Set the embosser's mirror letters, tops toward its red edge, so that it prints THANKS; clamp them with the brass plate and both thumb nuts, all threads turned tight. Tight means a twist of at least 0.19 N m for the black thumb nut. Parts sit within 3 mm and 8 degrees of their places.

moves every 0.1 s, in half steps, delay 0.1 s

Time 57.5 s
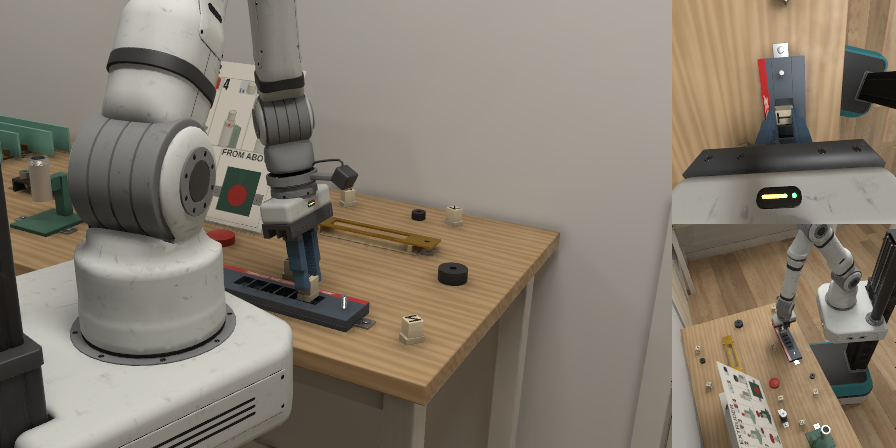C520 R494617509515598491453499412021e475471487

R503504500501504498500
R503504500501508498500
R503504500500504500500
R500504500500496500500
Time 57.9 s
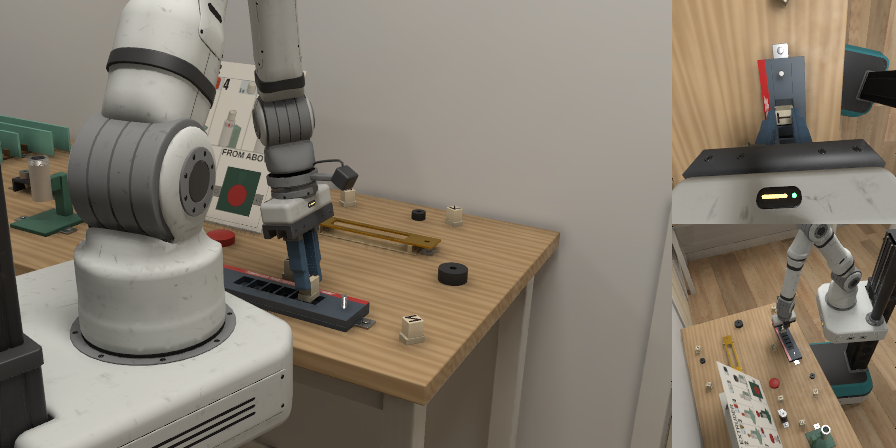C520 R494617509516598491450500413021e475471487

R501502498500492500500
hold
R498504499500504500500
R498504499500508500500
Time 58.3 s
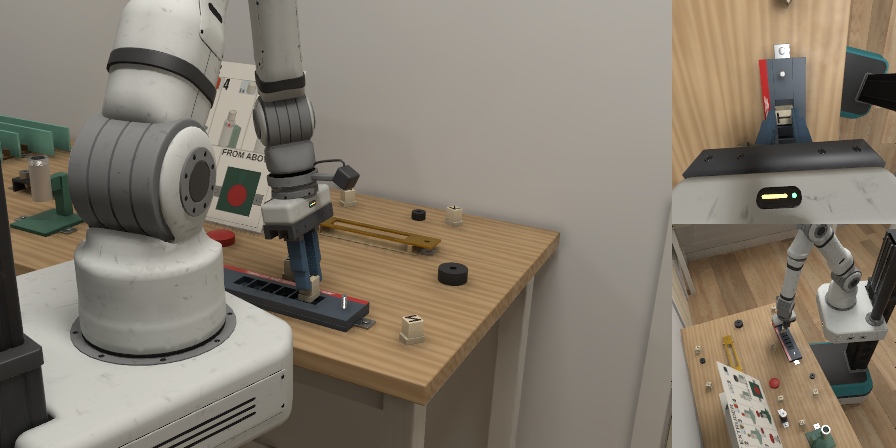C520 R494617509516598492453500412021e475471487

hold
R497506500500498500500
R497506500500494500500
R496504502499494502500
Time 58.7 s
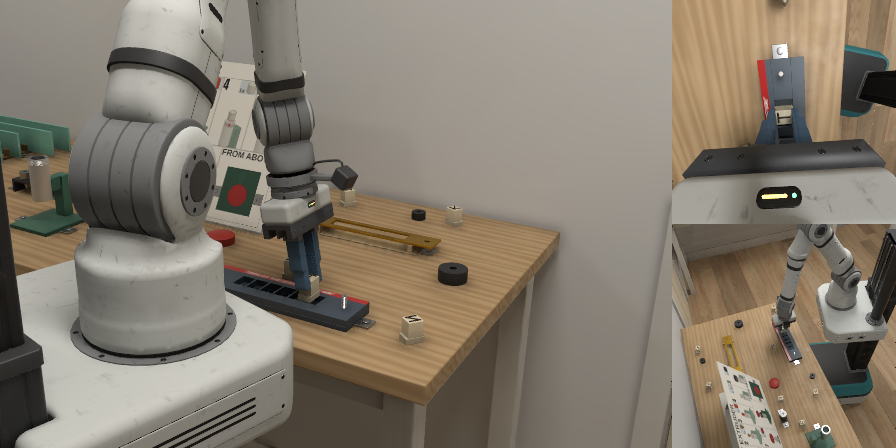C520 R494617509516598491452500412021e475471487

R499504502500500503500
R499506502502506501500
hold
R502504501
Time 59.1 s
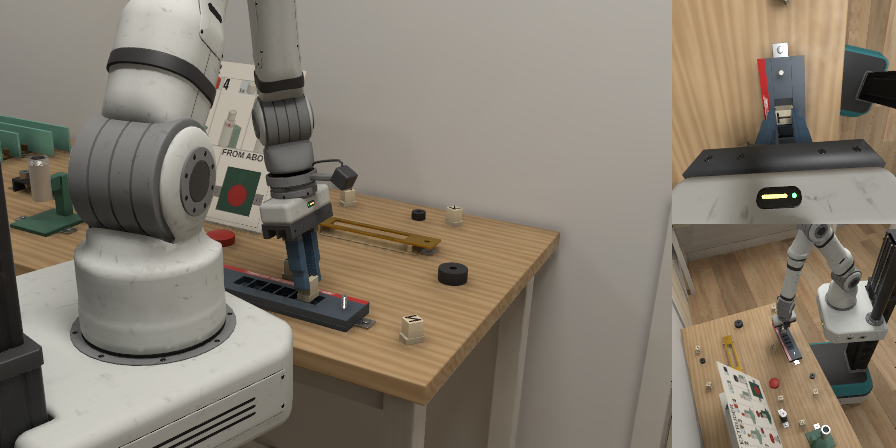C520 R494617509516598491451500413021e475471487

R504504501500496500500
R504504501500494500500
R503504500500498500500
R503504500500504500500
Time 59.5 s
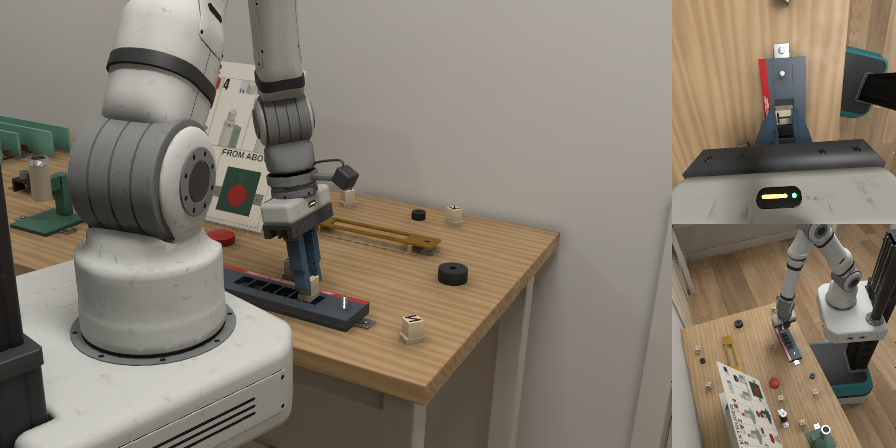C520 R494617509516598491453500412021e475471487

R504502498501506498500
R503502497
R500504497500496500500
R498504499499492502500
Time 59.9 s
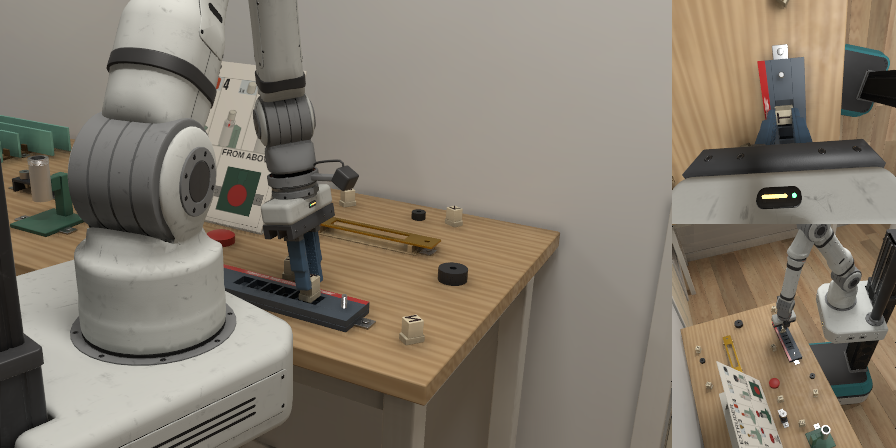C520 R494617509516598492451500413021e475471487

R496504499499496502500
R494504498500504500500
R494506498500508500500
R496506499500504500500
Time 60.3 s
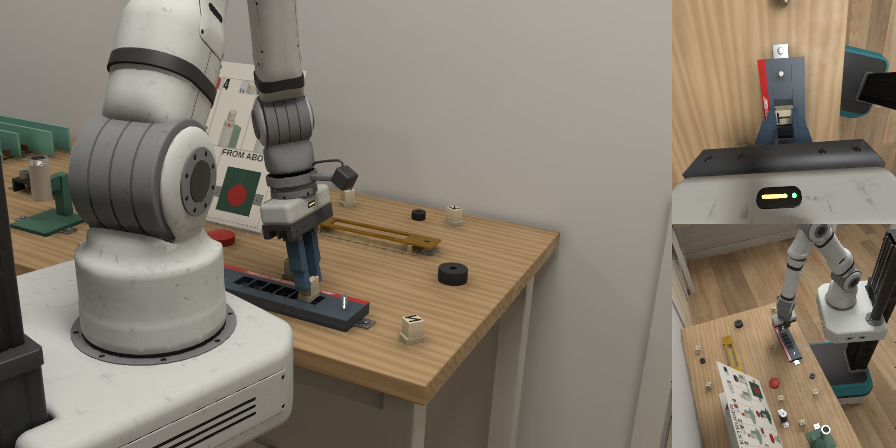C520 R494617509516598491452500412021e475471487

R499506502499498502500
R497506503499492502500
R499504504
R499504504502502501500
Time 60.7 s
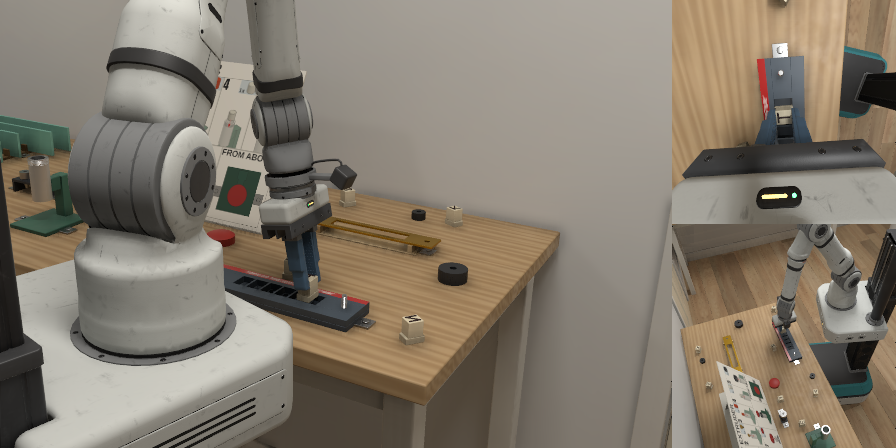C520 R494617509516598491453499412021e474471487

R502506504502508501500
R505504504
R506504502500500500500
R506504502500494500500
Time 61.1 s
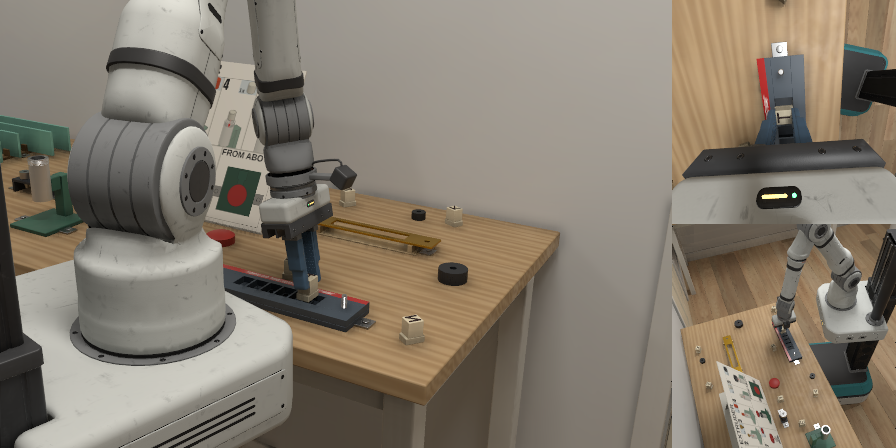C520 R494617509515598490451499413021e475471487

R507504501500494500500
R507502501500498500500
R507502501501506498500
R504502501
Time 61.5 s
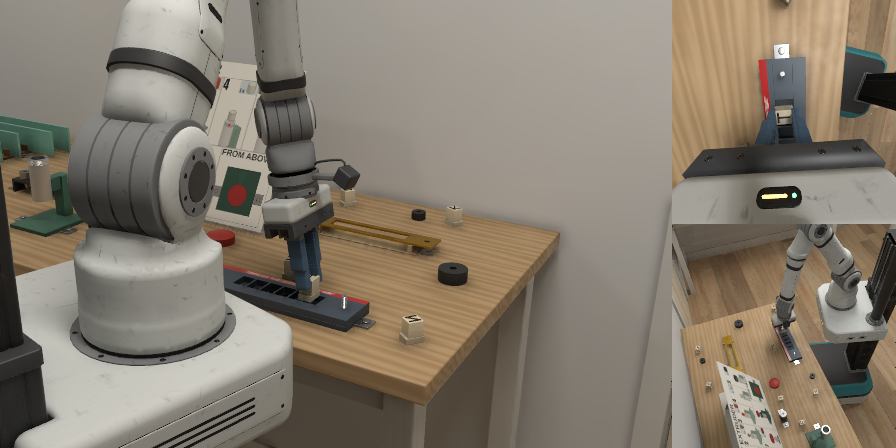C520 R494617509515598491453499412021e475471487

R503504503501502498500
hold
hold
R499498502500498500500
R497496503502496501500
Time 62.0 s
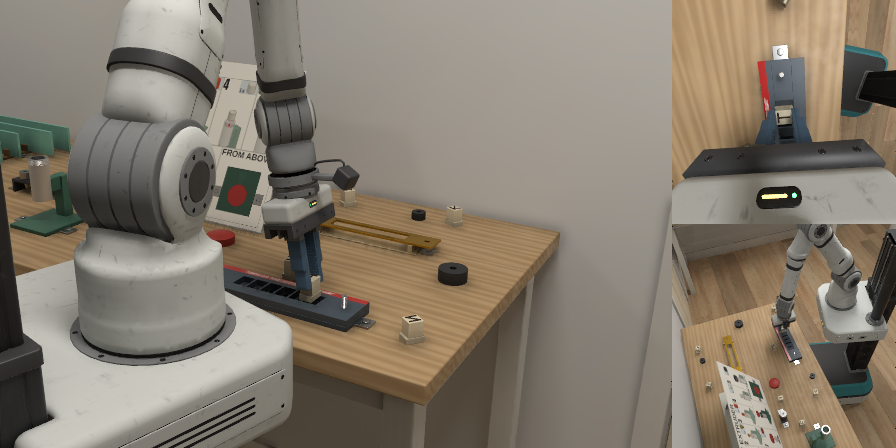C520 R494617509516598491451499413021e475471487

R497494503
hold
R500496500500498500500
hold
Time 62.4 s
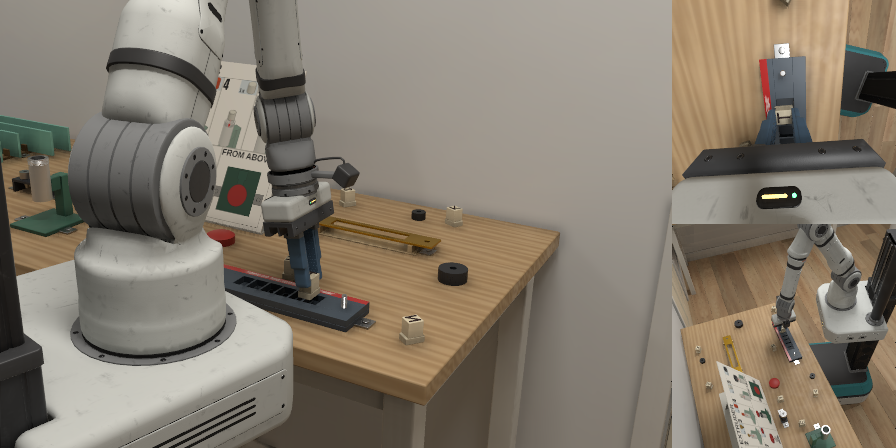C520 R494616509515598492452500412021e475470486

hold
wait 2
R500502497500502500500
R500506497
R501508498
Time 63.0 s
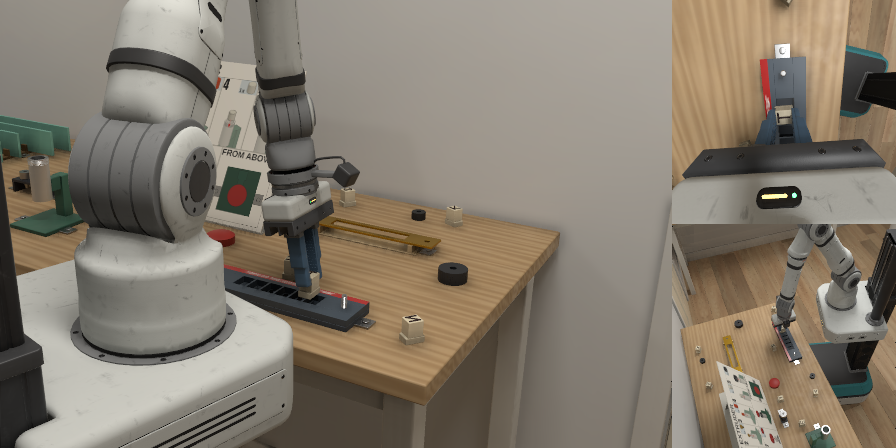C520 R494616509515598492453500412021e475470486

R500510500
R500512500
R500516500
R500500500500500500500
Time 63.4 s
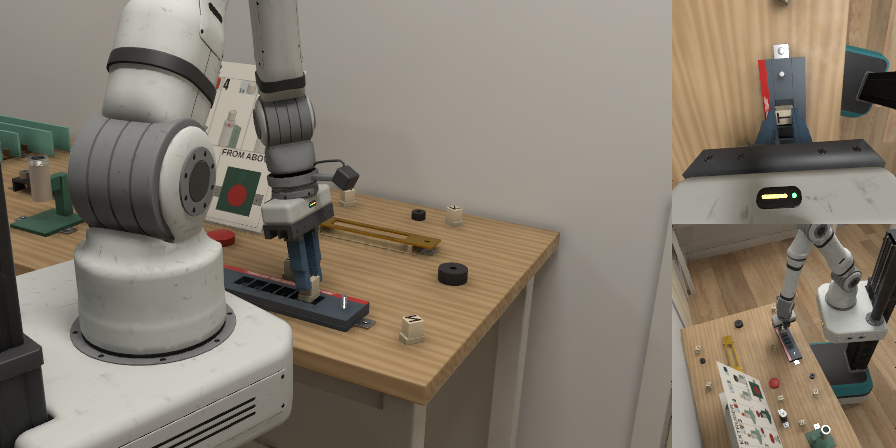C520 R494617509516598491452500412021e475471487

hold
hold
hold
hold
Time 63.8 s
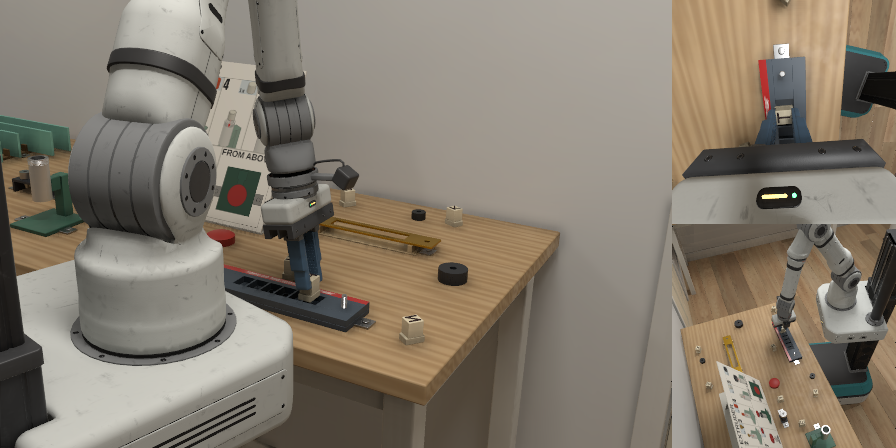C520 R494617509516598492452500412021e475471487

hold
hold
R500502500
R500504500
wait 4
R502504501
R503504500
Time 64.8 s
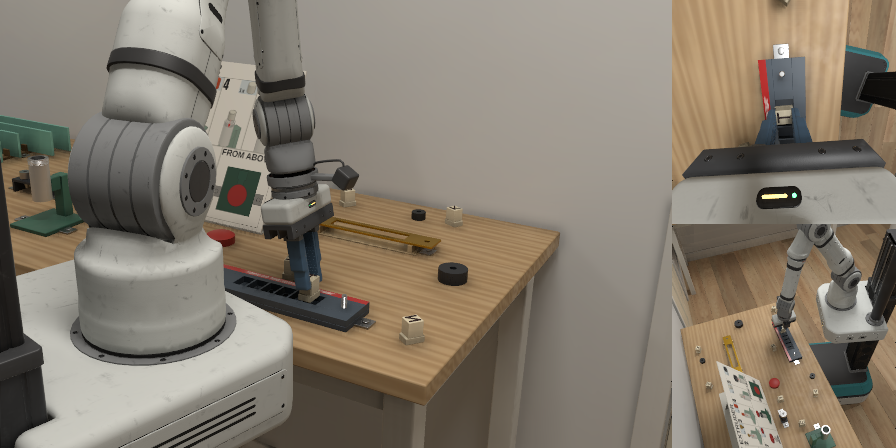C520 R494617509516598491452500412021e475471487

R501504498
R500504497
R498504499
hold
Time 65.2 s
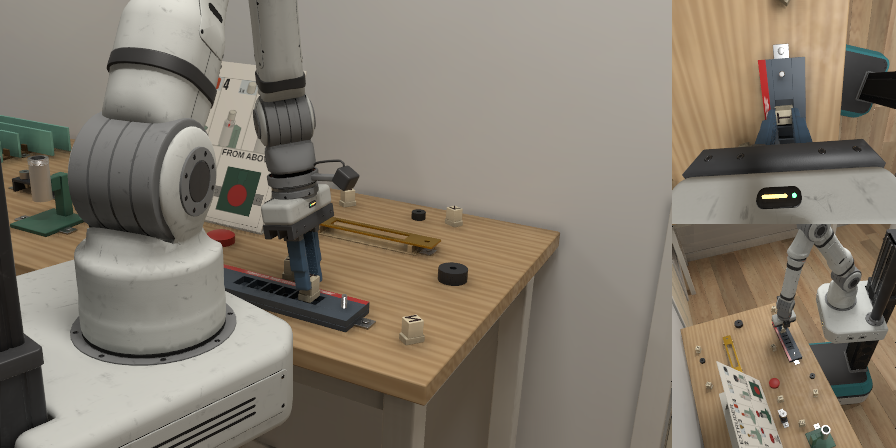C520 R494617509516598492452500412021e475471487

R499504502
hold
R497506503
R500506503
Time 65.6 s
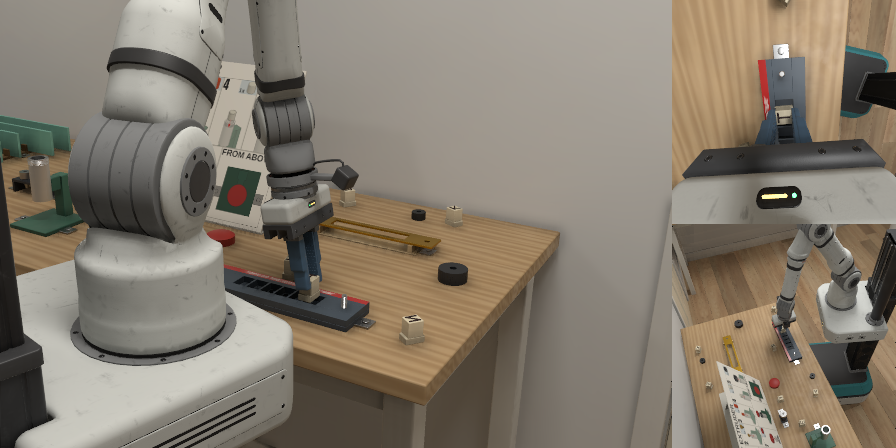C520 R494617509516598491452500412021e475471487

R502504504
hold
R503504503
R506504502
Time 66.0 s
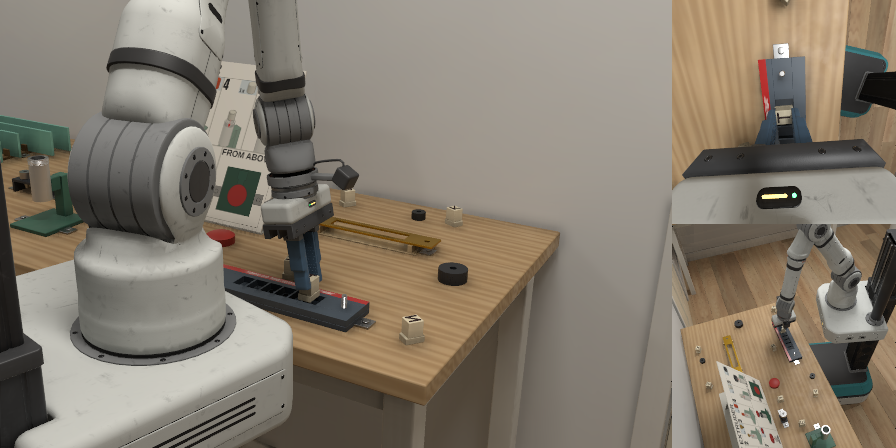C520 R494617509516598491452500412021e475471487

R507502501
R506502499
hold
hold
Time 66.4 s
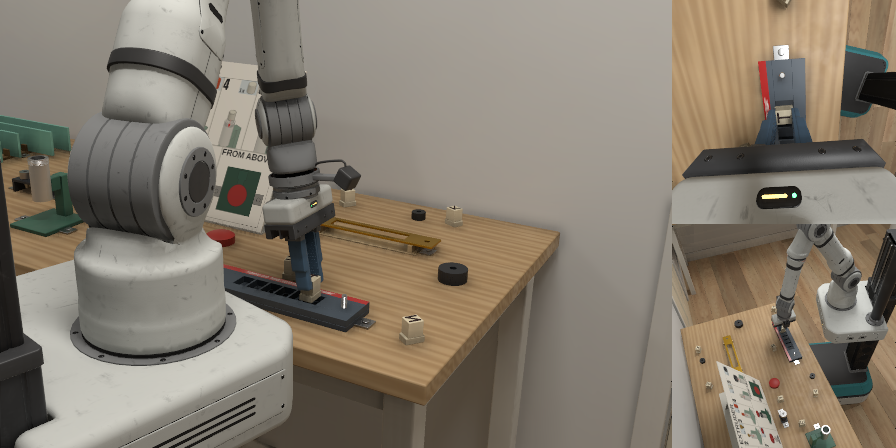C520 R495617509515598491452500412021e475471487

R502504501
R502506501
hold
hold
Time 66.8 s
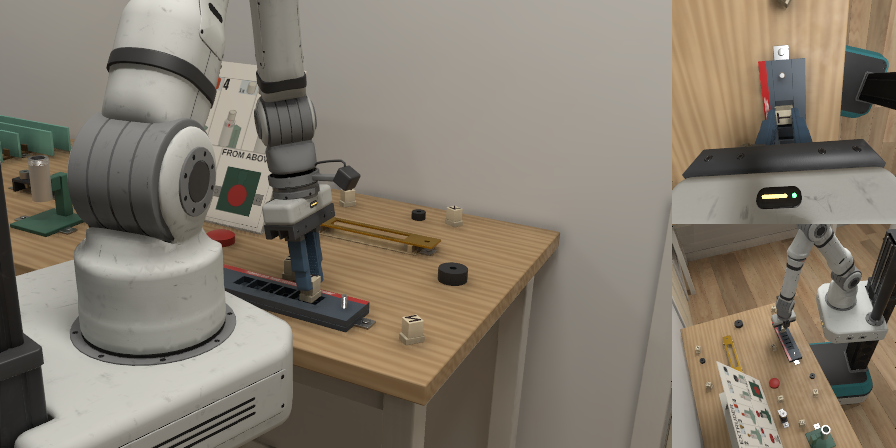C520 R495617509516598491452500412021e475471487

hold
R498504499
hold
R496504499
R494506498
R493506499
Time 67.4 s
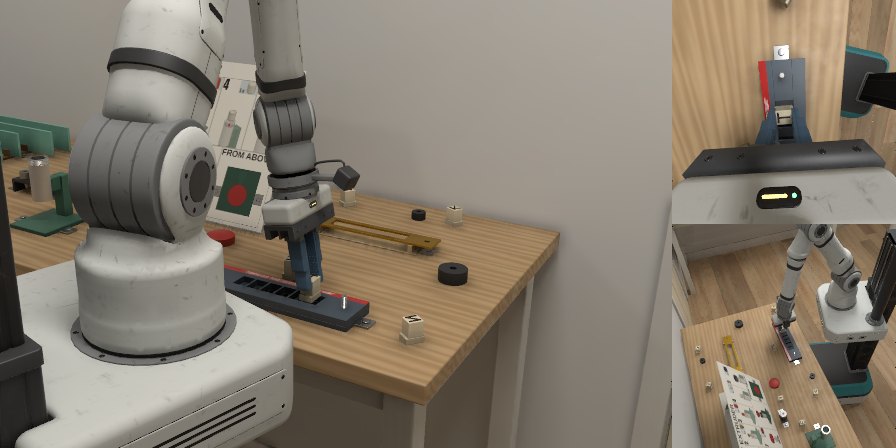C520 R494617509516598491452500412021e475471487

hold
R494506501
R496506502
R498506506
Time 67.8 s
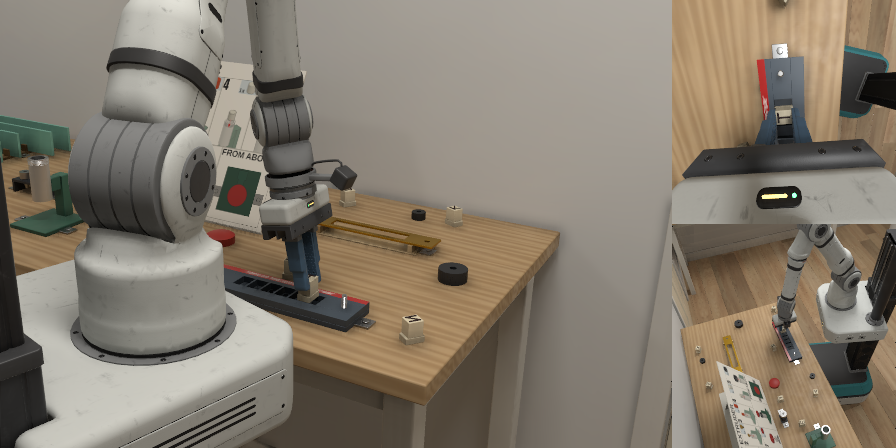C520 R494617509516598491452500412021e474471487

hold
R501504506
R502504507
R504504508
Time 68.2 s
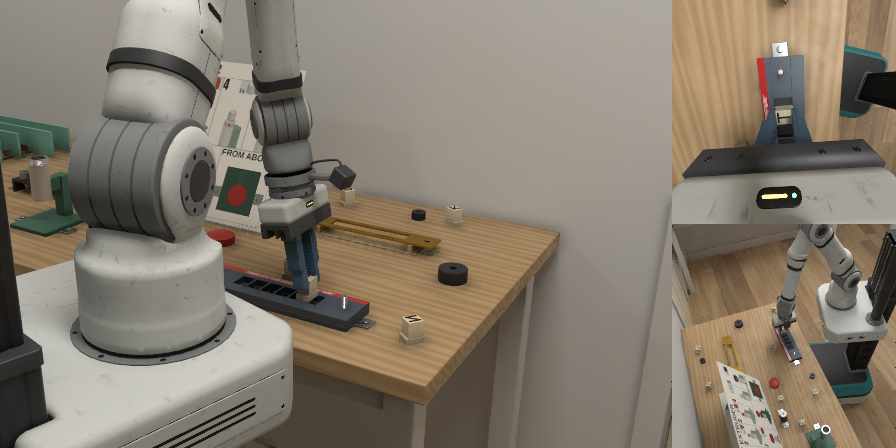C520 R493617509516598491452500412021e474471487

R506504505
R509504505
hold
R511502506
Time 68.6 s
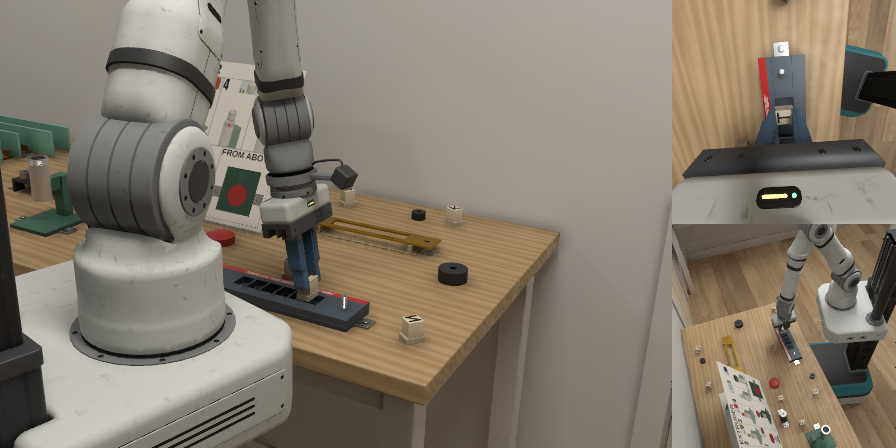C520 R494617509515598491452499412021e475471487

hold
R512502507
hold
R501502498
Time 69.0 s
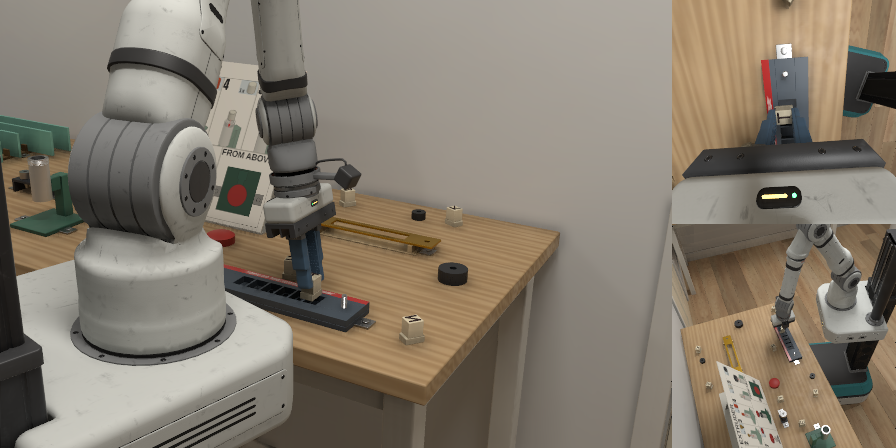C520 R495617510515598491452500412021e475471487

R497504497
hold
R498506499
R501506498
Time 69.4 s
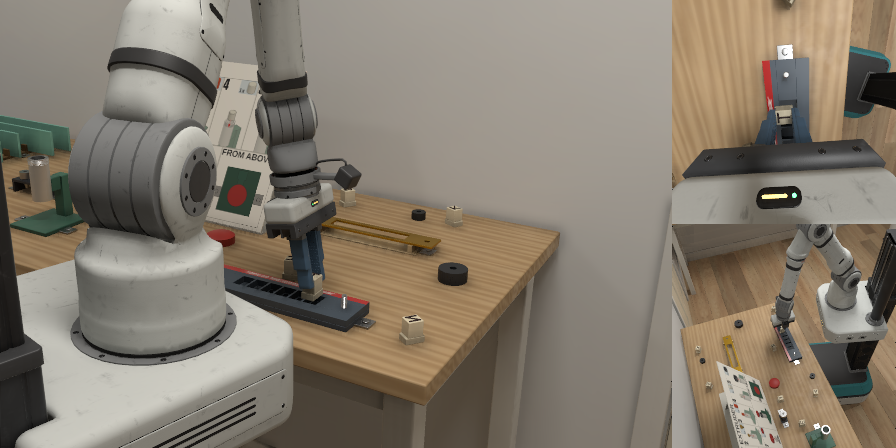C520 R495617510516598492452500412021e475471487

R500508497
R499506494
R499504492
R499504489
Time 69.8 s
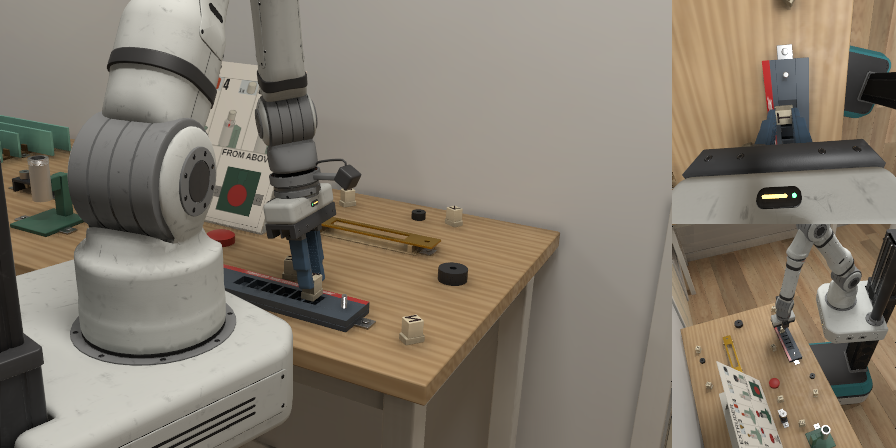C520 R495617510516598492452501412021e475471487

hold
R498504499
R499506502
hold
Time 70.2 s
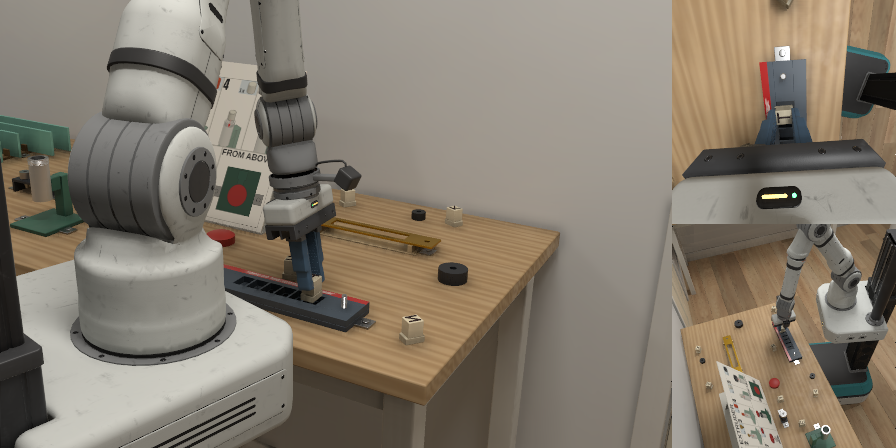C520 R495617509516598492452500412021e475471487

R502506501
hold
R502504501
hold
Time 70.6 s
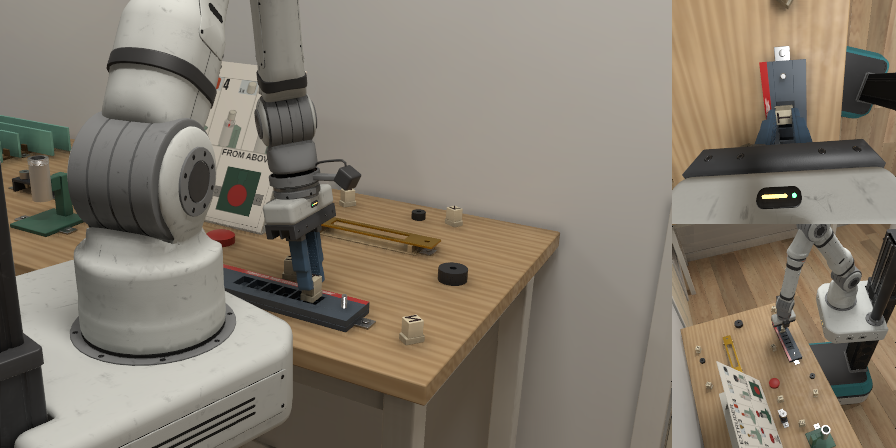C520 R495617509516598491452500412021e475471487

R501504498
R500504497
hold
R497504495
hold
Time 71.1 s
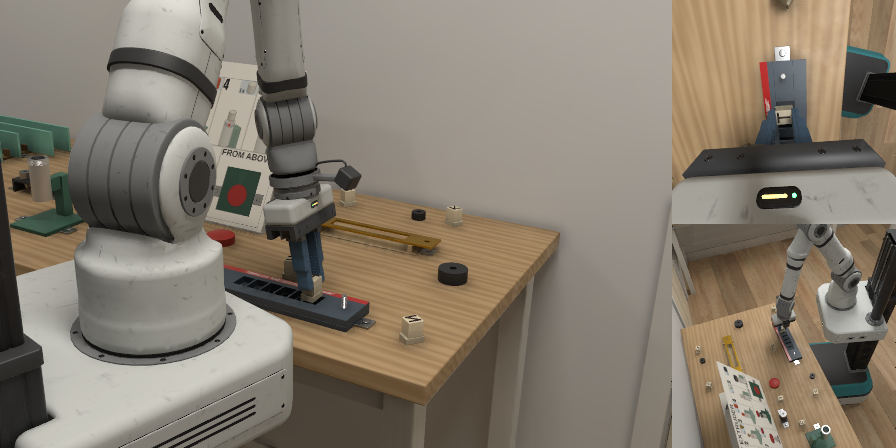C520 R495617509516598492452501412021e475471487

R495506493
R494506495
hold
R494506498
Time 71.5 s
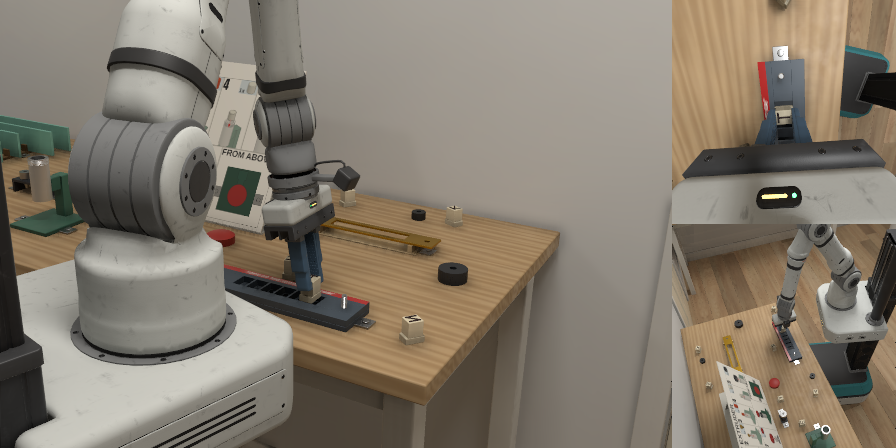C520 R494617508516598492452500412021e475471487

R494506501
hold
R493506502
hold
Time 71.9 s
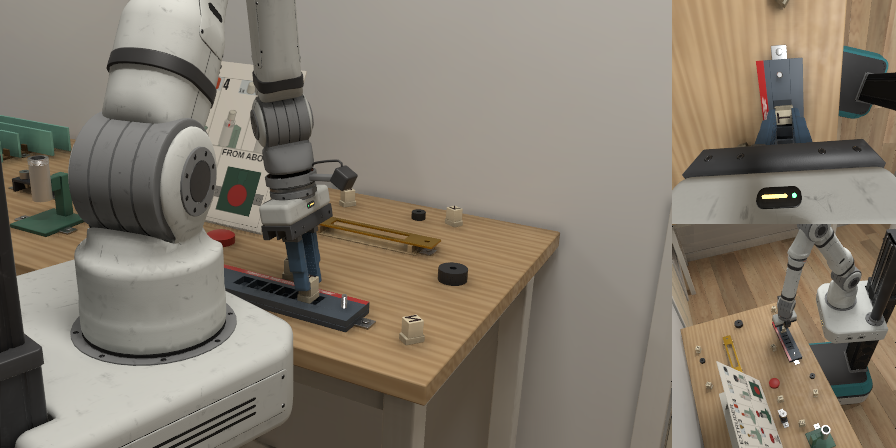C520 R494617508516598491452500412021e474471487

R496506505
R498506506
R498506506
R499504507
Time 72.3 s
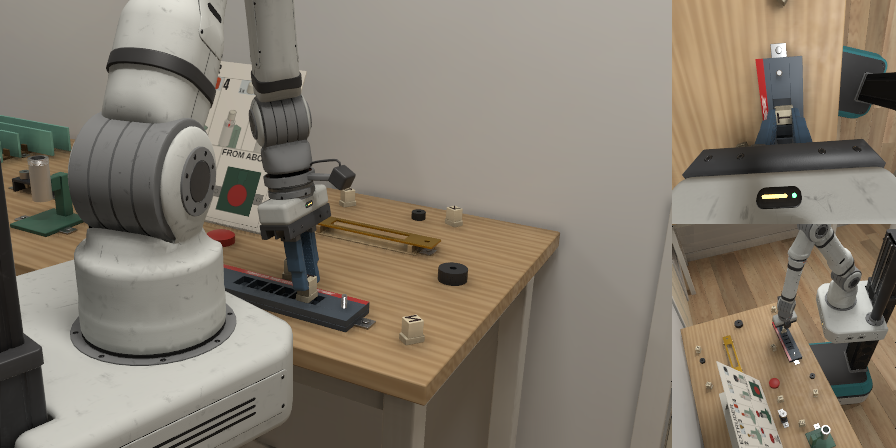C520 R493617509516598491452500412021e474471487

R501504508
R504504508
hold
R505504504
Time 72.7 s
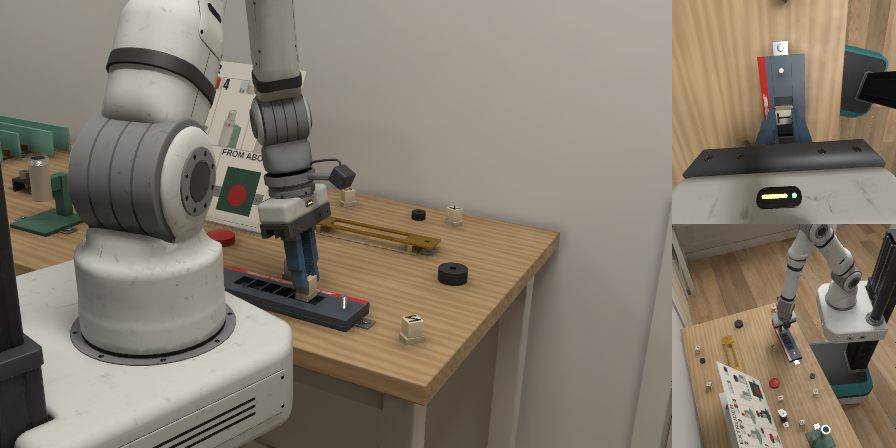C520 R493617509516598491452500412021e474471487

R506504502
R507504504
R509504505
R511502506
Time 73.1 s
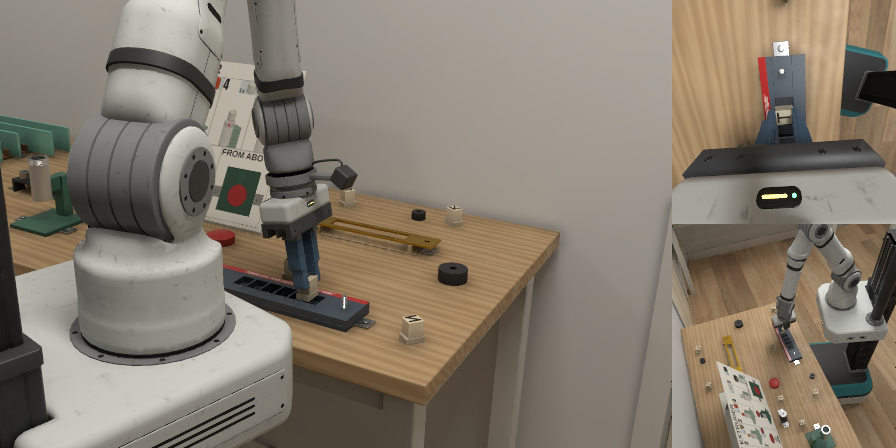C520 R494617510515598491452499412021e475471487

hold
R511502509
R506502502
R501502498
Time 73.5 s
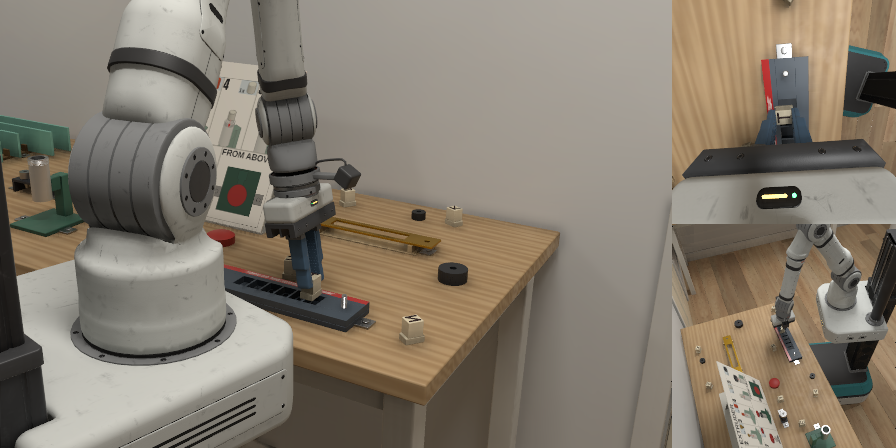C520 R495617510516598491452500412021e475471487

R498504496
hold
R498506496
R500506497
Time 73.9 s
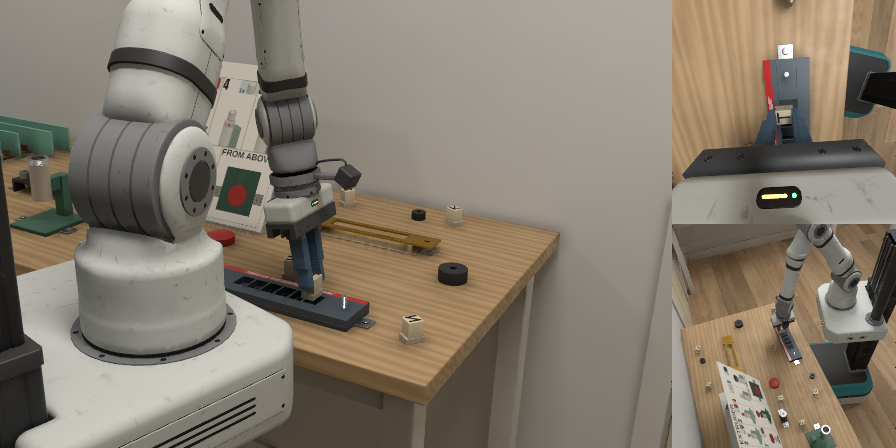C520 R495617510516598492452501412021e475471487

hold
R499506494
R499506492
R499504489
hold
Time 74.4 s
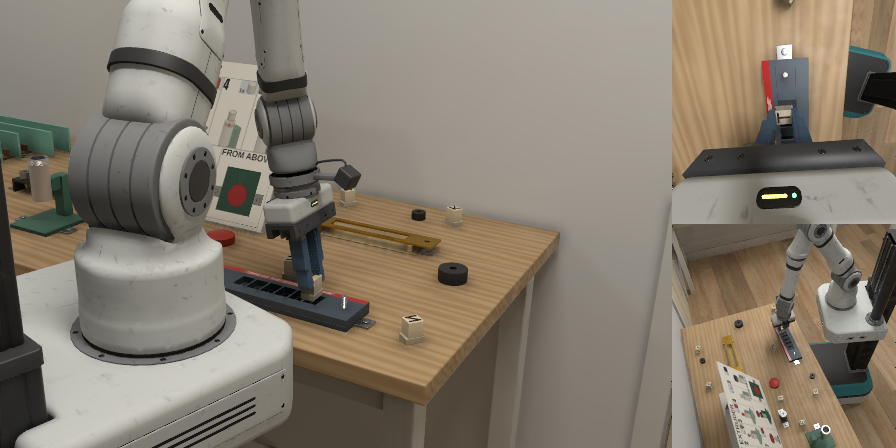C520 R495617510516598492452501412021e475471487

R498504493
R498504493
hold
hold
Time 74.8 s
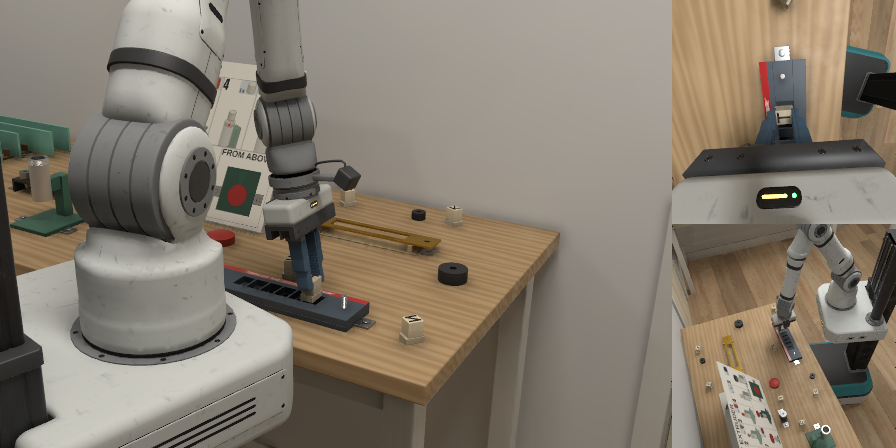C520 R495617509516598492452501412021e475471487

R498506496
hold
R495504496
R494506498
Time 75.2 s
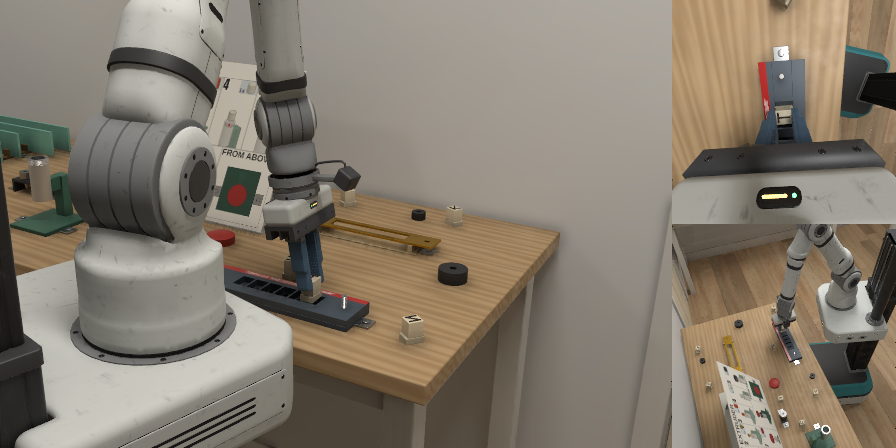C520 R495617509516598492452500412021e475471487

R493506499
hold
R495506503
R498506506
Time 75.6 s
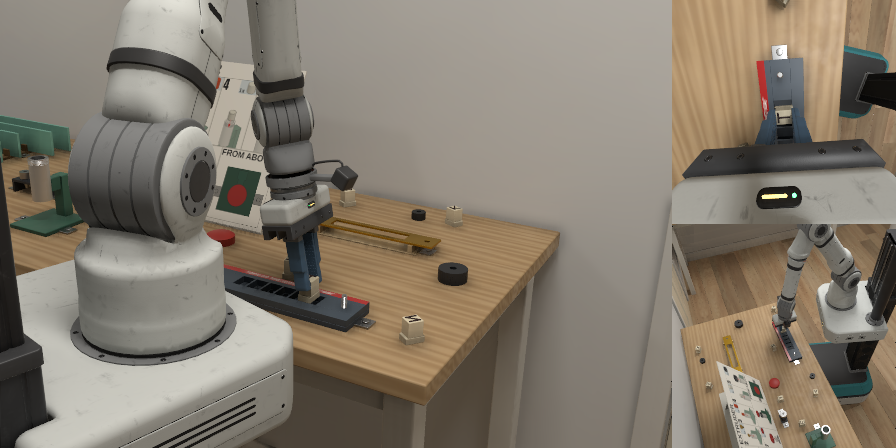C520 R494617508516598491452500412021e475471487

R501504506
R501504506502502501500
R502504504503504500500
R503504505
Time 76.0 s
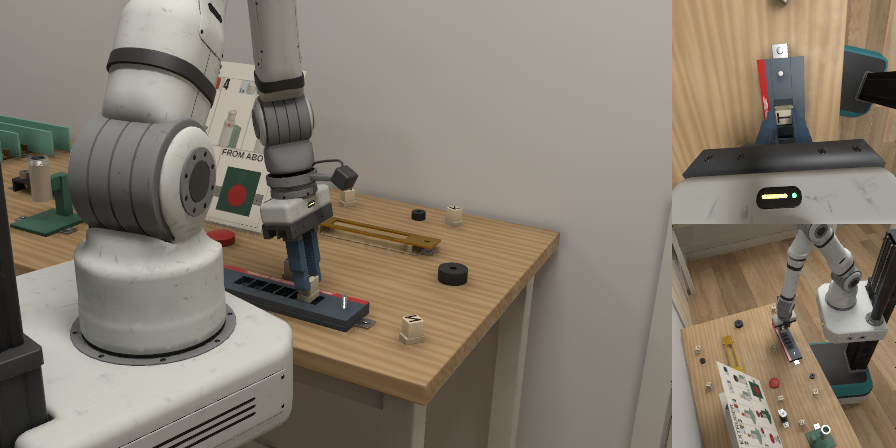C520 R494617509516598491451500413021e475471487

R505504504500498500500
R503504503499494502500
hold
R503502503501500498500
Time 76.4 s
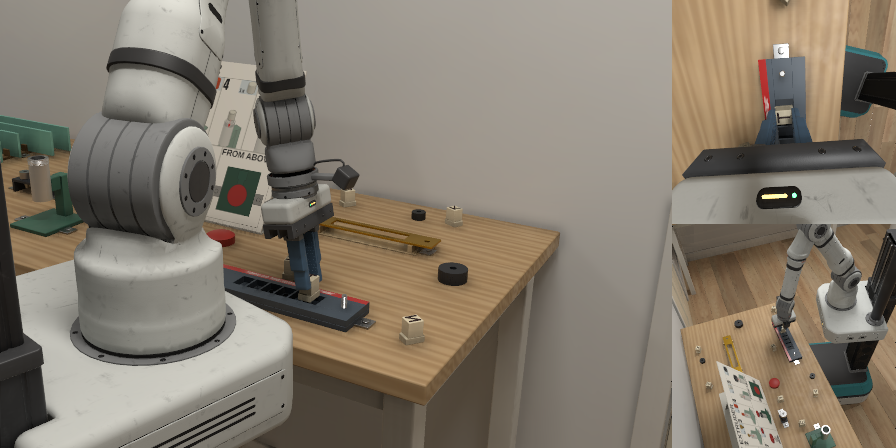C520 R494617509515598491452499412021e475471487

R502502501501506498500
R503504500
R503504500500500500500
R502504501500494500500
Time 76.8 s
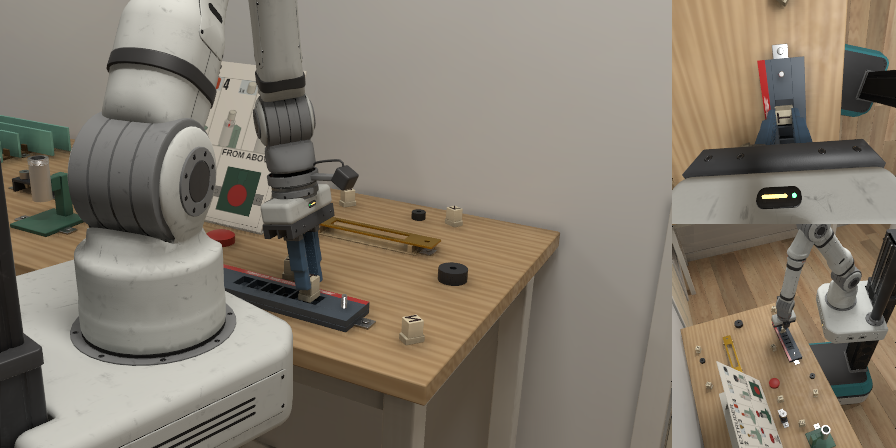C520 R494617509516598491451500413021e475471487

R503504500500494500500
R501502498500498500500
R500504500500506500500
R499504502501508498500
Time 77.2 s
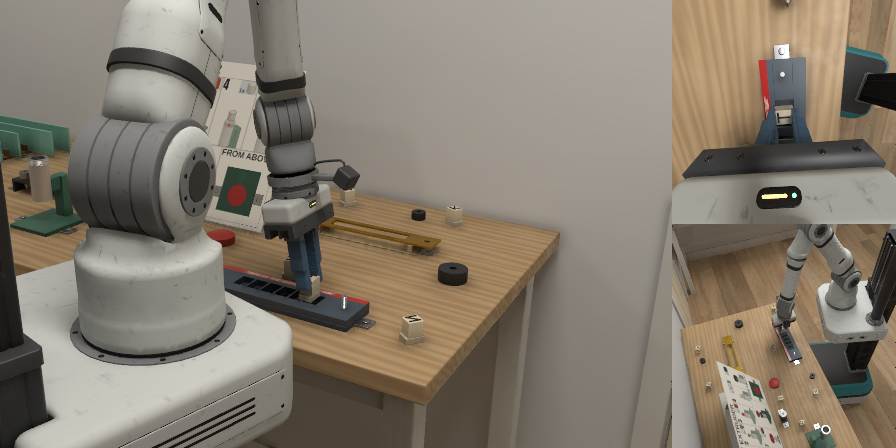C520 R494617509516598491453500412021e475471487

R499504502500502500500
R497504500500494500500
R499504502500492503500
R499504502502498501500
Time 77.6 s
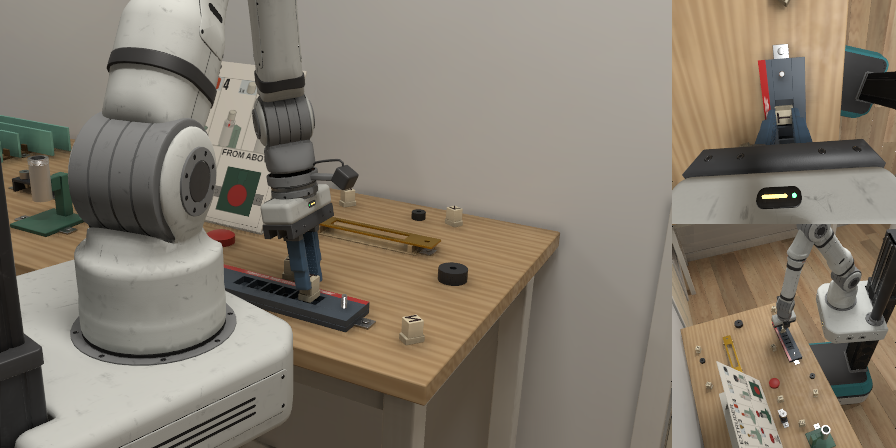C520 R494617509516598491453500412021e475471487

R499504502502504501500
R499506502501508498500
R500504503500504500500
R503504503500498500500
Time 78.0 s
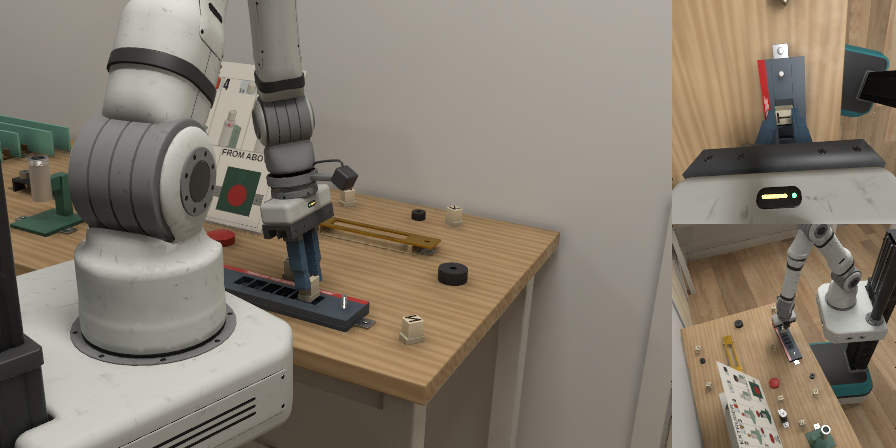C520 R494617509516598491450500413021e475471487

R502504501500492503500
R502504501
R504504501500502500500
R503504500501508498500
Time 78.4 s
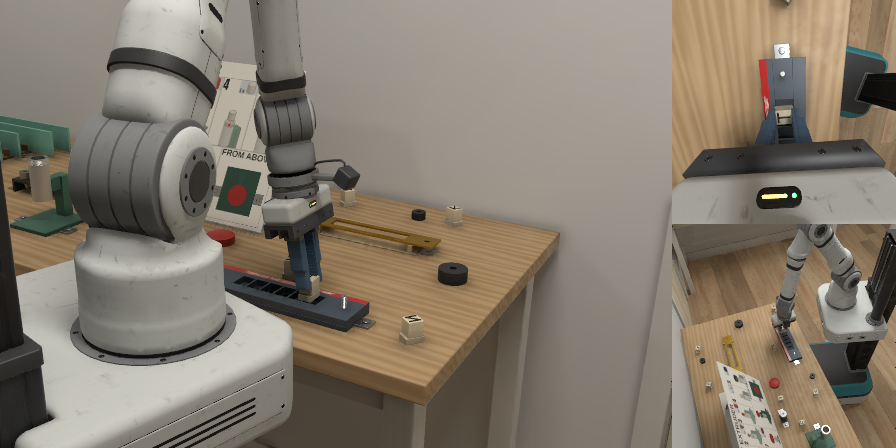C520 R494617509515598491453499412021e475471487

hold
R503502500500498500500
R501502498500494500500
R498504499500494500500
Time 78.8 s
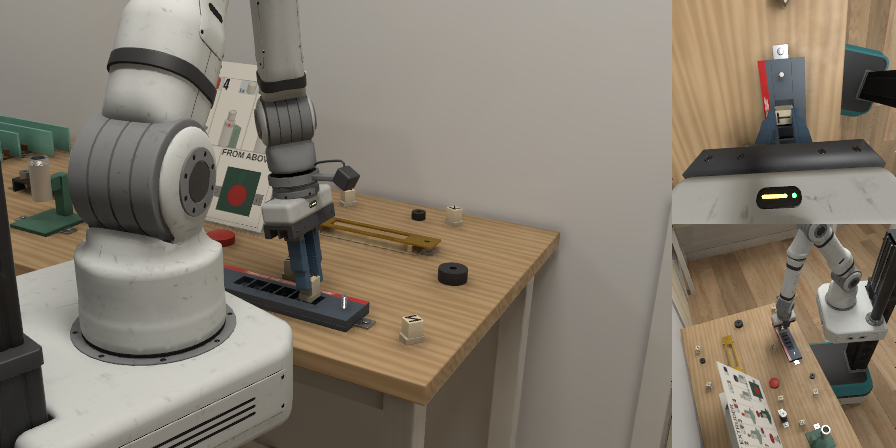C520 R494617509515598491452500412021e475471487

R498504499500500500500
R497504500500506500500
R496504499
R494506501500502500500
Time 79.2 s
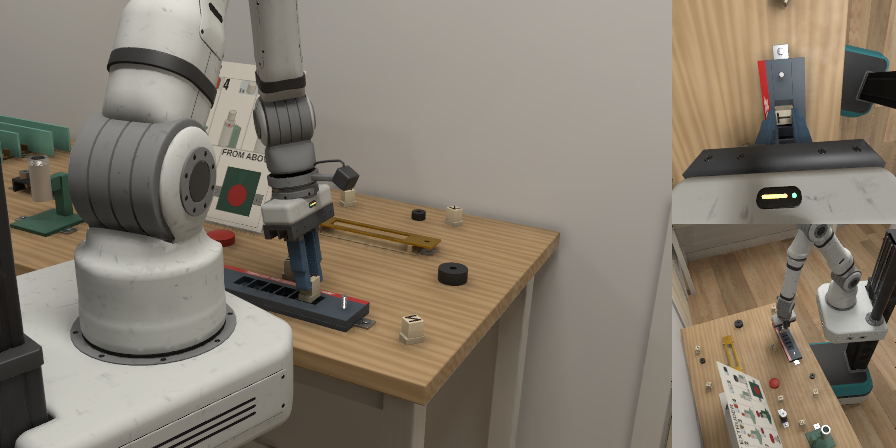C520 R494617509516598491451500413021e475471487

R496506502500494500500
R497506503
R499504504
R500504503502504501500
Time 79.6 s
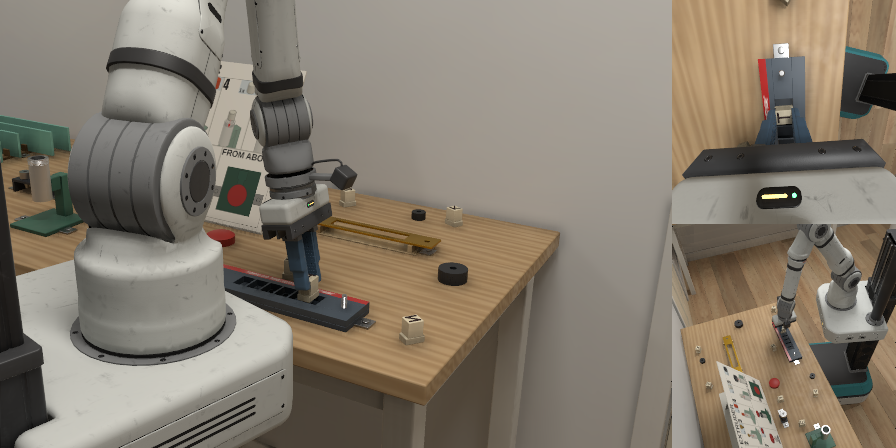C520 R494617509517598491453500412021e474471487

R502504504502508501500
R503504505502504501500
R505504504500496500500
R506504502500492500500
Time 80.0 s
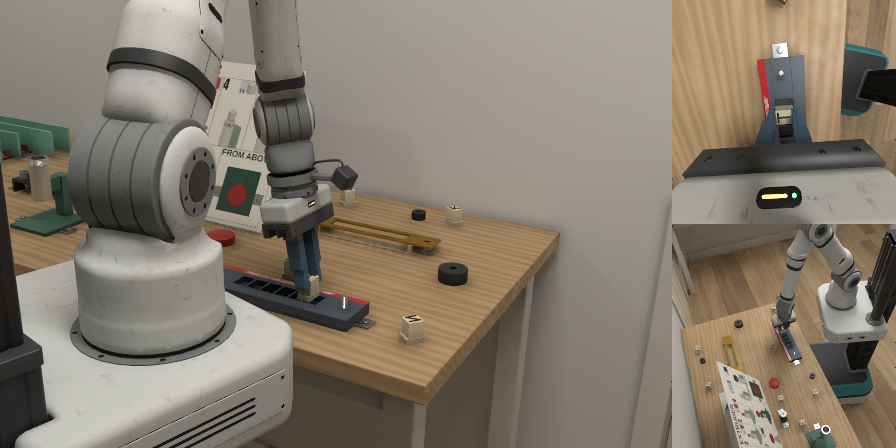C520 R494617509515598491450500413021e475471487

R506502502
R507502504501504498500
R509502502501508498500
R506502502
